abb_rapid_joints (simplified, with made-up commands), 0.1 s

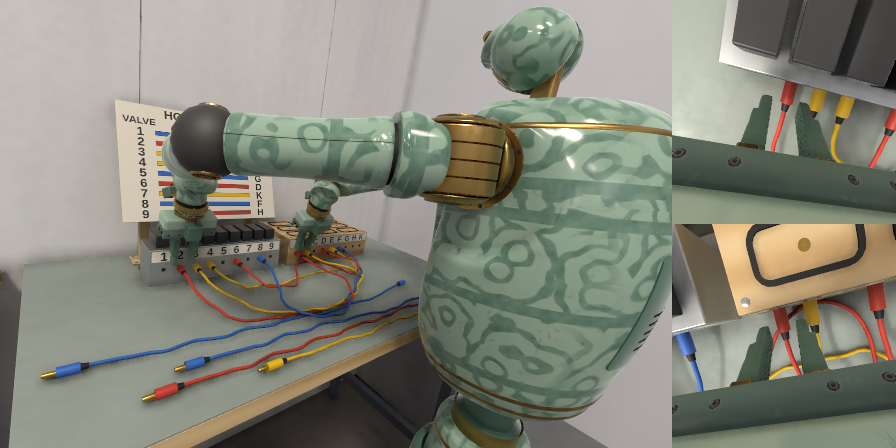R joints 90 -5 -106 56 -129 77 -131, 596 44 74, 37 -2 -93, -3 -100 0, 27. L joints 92 51 -104 74 104 -69 46, 595 394 76, 27 1 -96, 3 -100 0, 27. Torso joints 364. Base. Camera -158 632 378, 71 -67 -23, -65 -74 15
T_ROB_R: MoveAbsJ [90.2,-5.5,-106.4,56.2,-129.1,77.4,-130.7], v10, fine, tool0;
T_ROB_R: g_MoveTo 26.7;
T_ROB_L: MoveAbsJ [91.6,51.4,-104.1,73.5,104.0,-68.6,45.8], v10, fine, tool0;
T_ROB_L: g_MoveTo 26.7;
Set_torso [364.4];
Set_base [0.0,0.0,0.0];

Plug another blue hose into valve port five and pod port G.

T_ROB_R: MoveAbsJ [94.3,-1.7,-106.7,66.4,-130.3,83.2,-120.8], v500, fine, tool0;
T_ROB_L: MoveAbsJ [95.2,56.4,-105.4,80.8,102.7,-72.3,57.2], v300, fine, tool0;
Set_base [0.1,0.0,0.0];
